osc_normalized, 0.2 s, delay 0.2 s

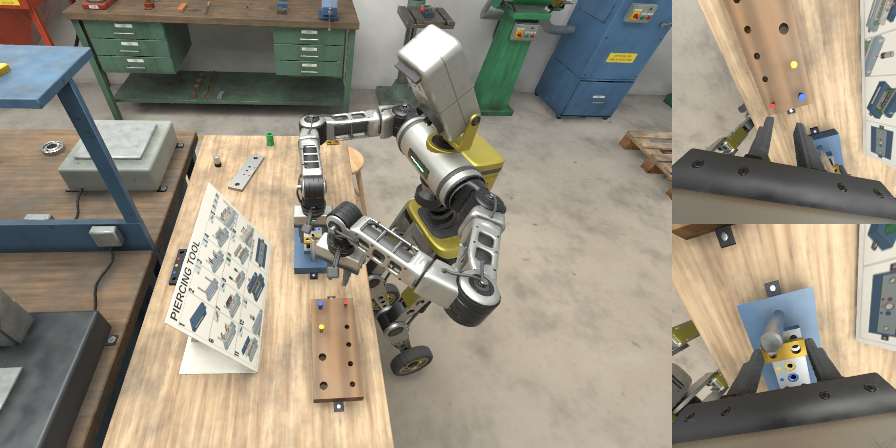R 422 5 90, 0 0 -100, 96 -26 0, 57. L 419 219 176, 0 1 -100, 70 -71 0, 29. Base. Camera 631 694 921, -26 -64 -73, -95 32 5

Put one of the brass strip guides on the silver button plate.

[0.000, 0.001, -0.027, 0.000, 0.000, 0.000, 0.14, 0.000, 0.000, 0.000, 0.000, 0.000, 0.000, 0.48, 0.000, 0.000, 0.000]
